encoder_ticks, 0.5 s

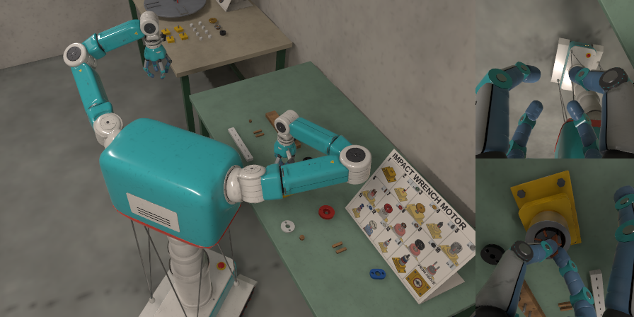R joints 76 80 -67 135 97 -85 -8, 329 -275 126, -1 0 -100, 18 98 0, 0, tips 0 -6 123, 76 0 122, 0 5 123, -77 0 122. L joints 103 78 -65 104 -63 107 20, 401 299 331, 0 -1 -100, 82 -57 1, 43, tips 0 28 123, 28 0 123, 0 -28 123, -29 0 123. Torso joints 406. Base. Camera -716 -613 1329, 61 31 -73, 44 -90 -2
2914,2958,1288,3588,3150,1079,1960,0,0,-6,123,76,0,122,0,5,123,-77,0,122,3217,2930,1310,3233,1331,3270,2280,43,0,28,123,28,0,123,0,-28,123,-29,0,123,406,0,0,2048

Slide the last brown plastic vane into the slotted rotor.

2908,2952,1283,3589,3139,1083,1960,0,0,3,118,76,0,122,0,-8,116,-76,0,122,3217,2930,1310,3234,1331,3270,2280,44,0,29,123,29,0,123,0,-29,123,-29,0,124,406,0,0,2048
